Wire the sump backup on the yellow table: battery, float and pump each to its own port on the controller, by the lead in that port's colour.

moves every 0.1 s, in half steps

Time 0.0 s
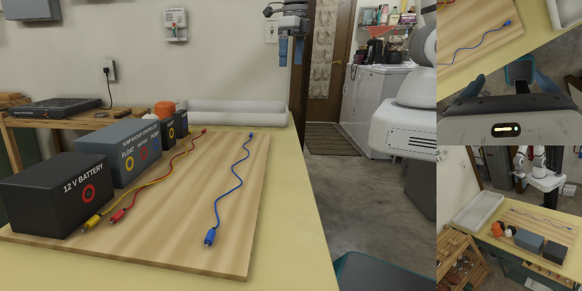C519 R555511463500600500559500581110e629400441

hold
B500500503
B500500512
B500500527
B500500544
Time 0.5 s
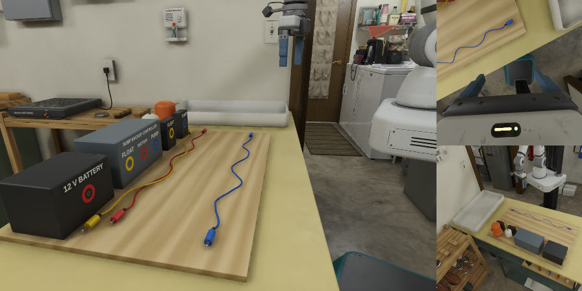C519 R555511461500600500557500582110e629400441

R500500497 B500500561
B501501577
R500500497 B501501590
B501501601
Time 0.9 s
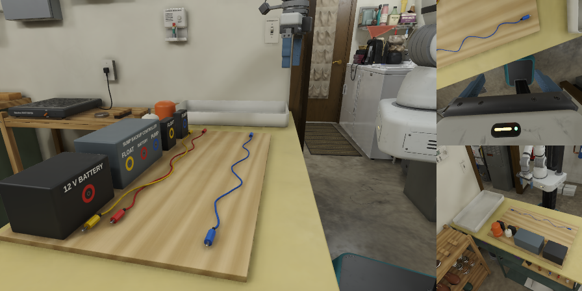C519 R551511445500600500544500590110e628400437

R499500499 B501502610
R500500497500498500500 B502503615
B502503616
B501503613
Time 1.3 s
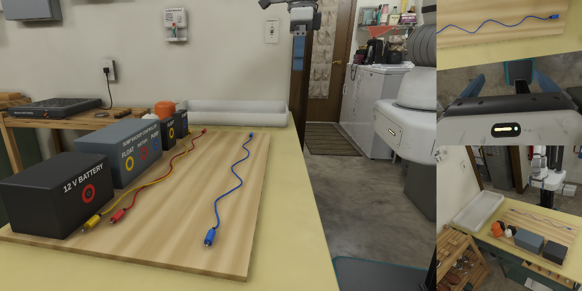C519 R550511421500600500522500598110e627400431

R503498503 B501505609
B503507600
B500505585
R502500504 B497504571
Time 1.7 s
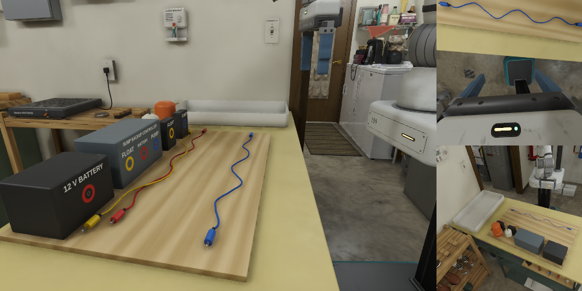C519 R553511400500600500501500600110e626400425

R505496507 B498507555
R494502498500502500500 B497508541
B498507526
R505498507 B503508506
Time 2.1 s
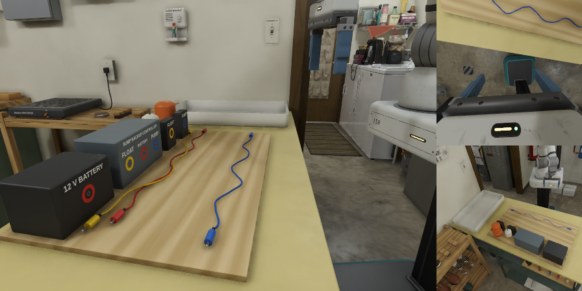C519 R556511393499600499494501600110e627400422

R499500501 B512508483
B521507456
R495500503 B527506430
R499500504 B530504407
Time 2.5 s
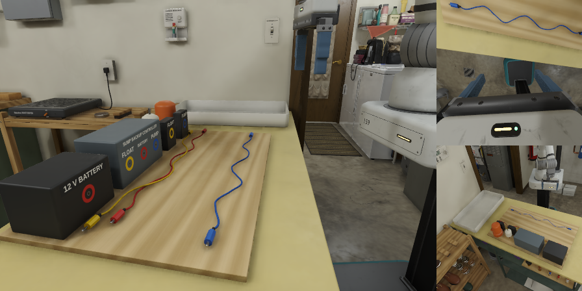C519 R545511397500600500499500600110e620400423

B529503396
B525502401
B518502417
B510500443
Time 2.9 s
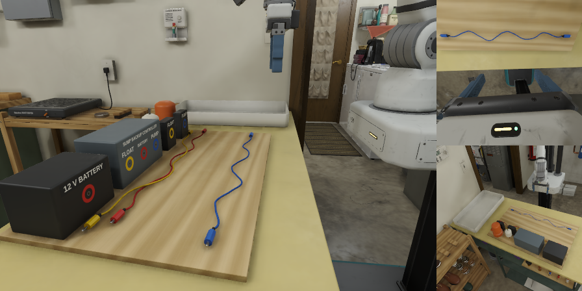C519 R533511414500600500516501599110e609400427

hold
R503500500
R503500497
R499502499
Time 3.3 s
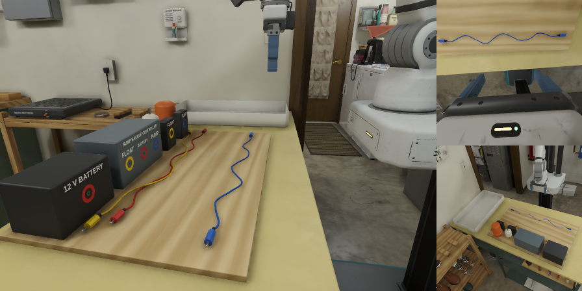C519 R532511417500600500519501598110e609400428

hold
hold
hold
hold
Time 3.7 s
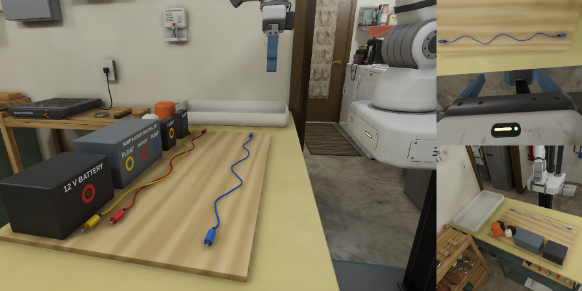C519 R532511417500600500519501598110e608400428

hold
hold
R493508517499510501495 B500500500
R480520538500522503481
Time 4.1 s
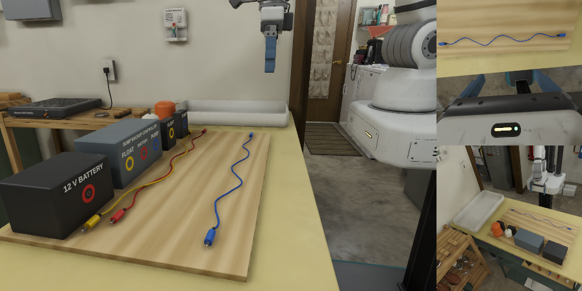C519 R531512419499600499523501597109e608400428

R464536567499538504500
R451546588499550507473
R444552605499560507500
R441554611501564508477
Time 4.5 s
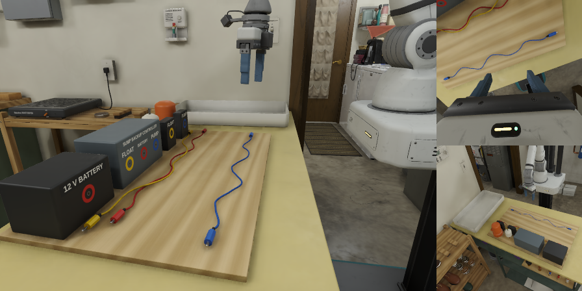C519 R521521437495600499556504583073e597402432

R442556614502564510500
R442556614503564508480
R442556614503564508500
R439558614506566508480
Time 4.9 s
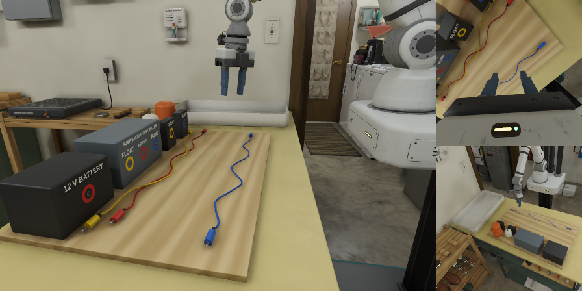C519 R509533460490599504586507550045e581409441

R442560614506566508500
R443562613506564508483
R443566610507564507500
R443570607509564505500
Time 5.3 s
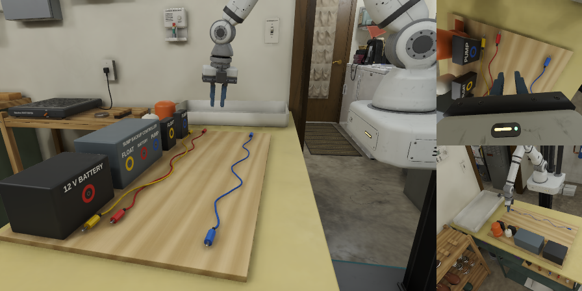C519 R497546482490599512599509508023e566420451

R445574598509562505500
R450574589509556505500
R462560567507536504500
R473540543
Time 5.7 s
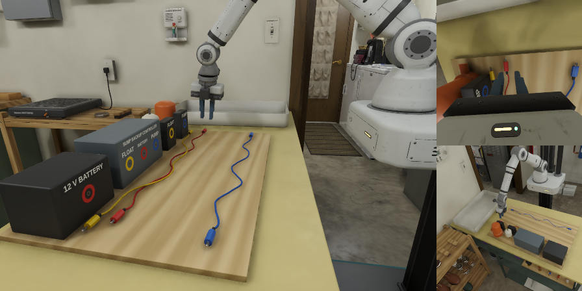C519 R488560498493598519597512477023e553435461

R486518519501504501500
hold
hold
hold
hold
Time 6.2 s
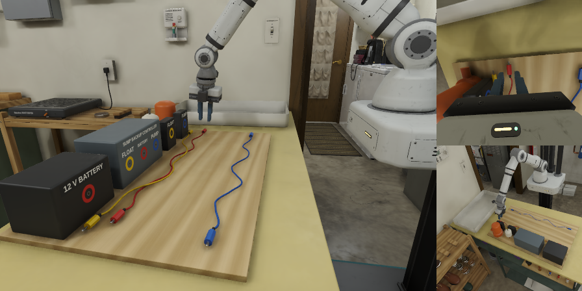C519 R487561499493598520596512476023e552438462

R499514501500498500500
R497530503
R496546502
R493550502
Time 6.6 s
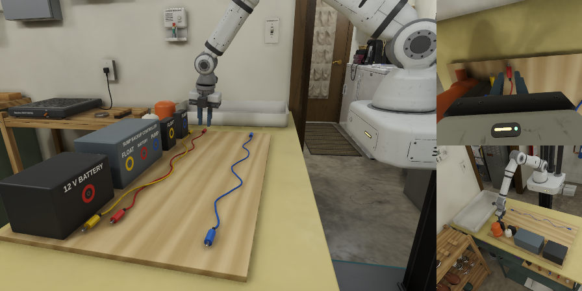C519 R486568500493598520596512477023e549441463

R494542500
R496528502
hold
R500502500
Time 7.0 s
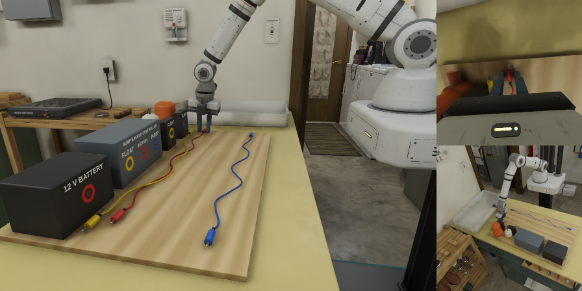C519 R485573500493598520596512477023e547445465

hold
R500500500500500500477
hold
hold
hold
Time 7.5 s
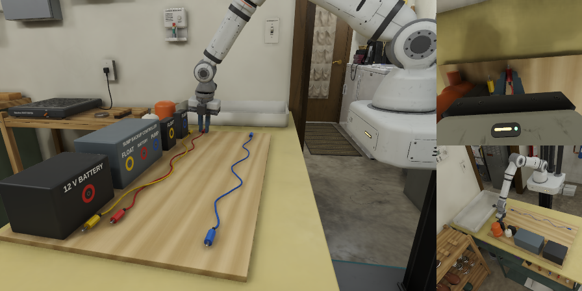C519 R485573500493598520596512477013e547445465

hold
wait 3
R501482490500496500500
R499460477500488500500
R494432452501472499500
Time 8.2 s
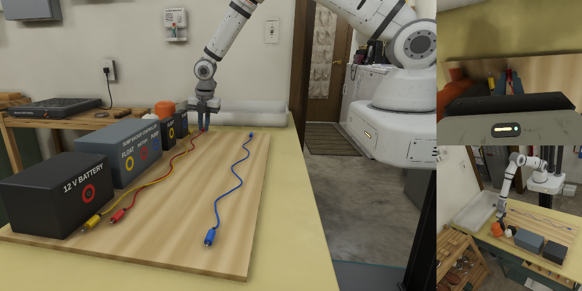C519 R485571499492598519597512478013e548443463

R489422431500454497500
R480434402500442494500
R475458384500438494500
R470482371500438494500
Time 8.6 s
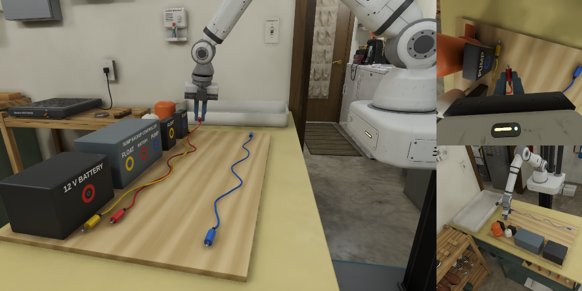C519 R483557483489598517599510511013e552433452

R467496369500438494500
R467502369500438494500
R467502369501438496500
R468502367501438496500
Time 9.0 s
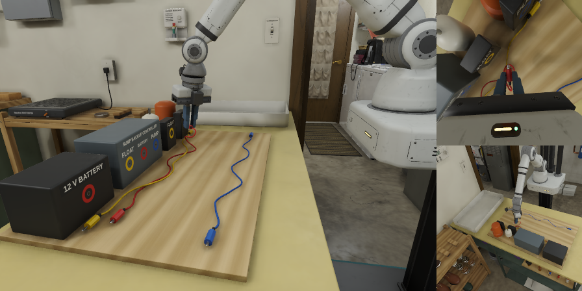C519 R476556453486598512582505556013e550432439

R468502367503438497500
R467502369503440497500
R465504370503440497500
R460510382503440497500
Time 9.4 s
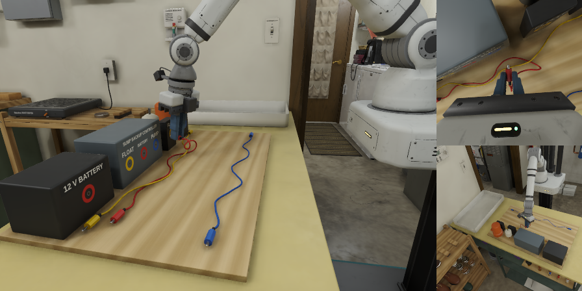C519 R469557426484598508551502586013e547435426

R454520398501444499500
R454526438501460499500
R462526474500478500500
R477516499
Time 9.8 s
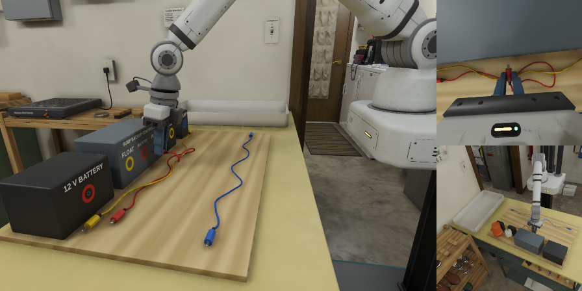C519 R461561412484599504524500597013e542443420

hold
R499498501501500501500
R500498500
hold
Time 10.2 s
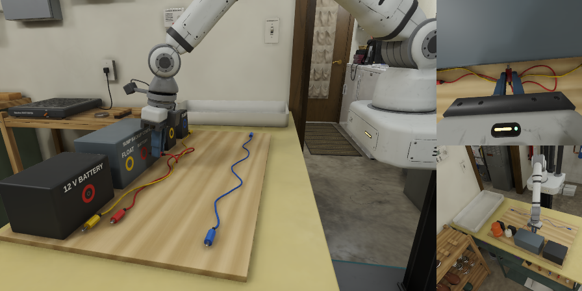C519 R460562412483598504523500597013e541444420

hold
R494498500
R486498501
R479498503
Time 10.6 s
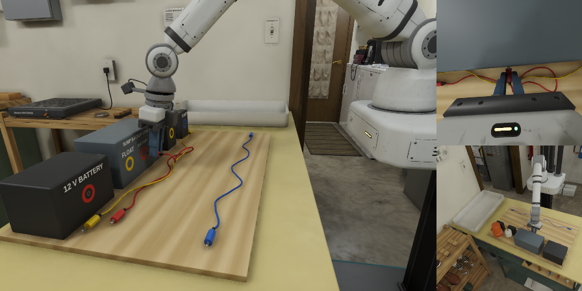C519 R458562412483598504523500597013e540445420

R479500506500498500500
R479500506
R479498506
R475498507
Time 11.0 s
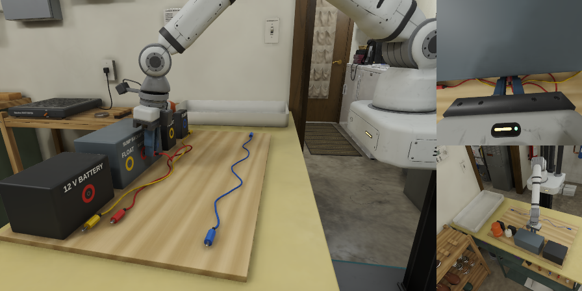C519 R455562413485599504523499597013e539448420

R472500507
R476500506
hold
hold
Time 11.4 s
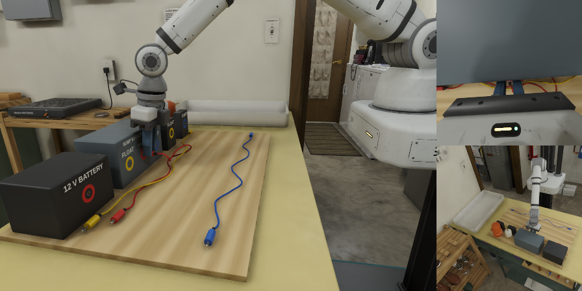C519 R454562413486599504523499597013e537450420

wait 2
R486498504
R493498502
R497500500
R501500499
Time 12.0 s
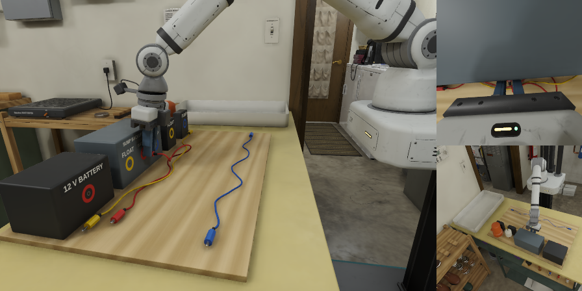C519 R454562413484599504523500597013e538449420

R503498500
hold
hold
R503498500500500500517
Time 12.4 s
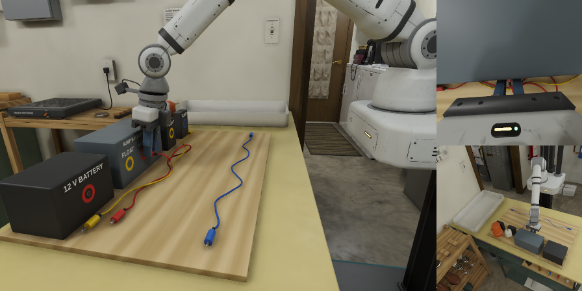C519 R454562413483598504523500597013e539448420

hold
hold
hold
hold
hold
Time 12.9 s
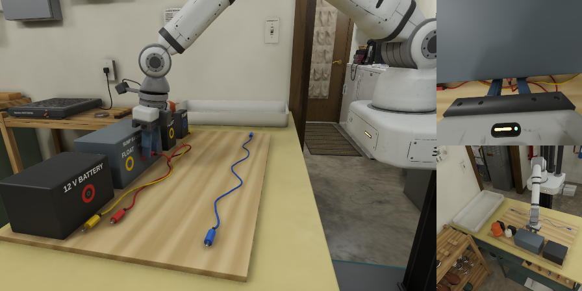C519 R455562413483598504523500597030e539448420

R505480497
R511462494500496500500
R513448479500478500500
R512452462503456500497
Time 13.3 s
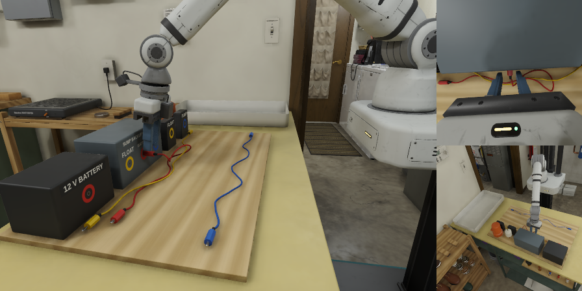C519 R456556411483598503517500599030e542443420

R502468440504442498500
R496488427506438500500
R492500418506438500500
R492502418504438501500
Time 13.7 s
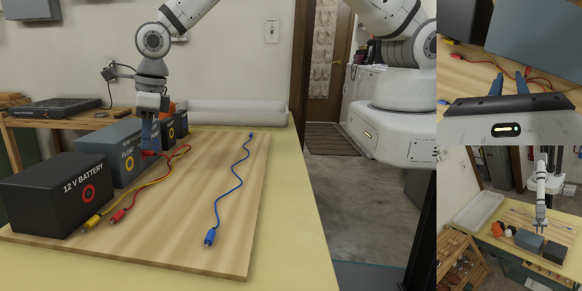C519 R456552398482598500475496597027e543443414

R492502418504438501500
R491504420503438503500
R491506420503438503497
R492508421503438503500
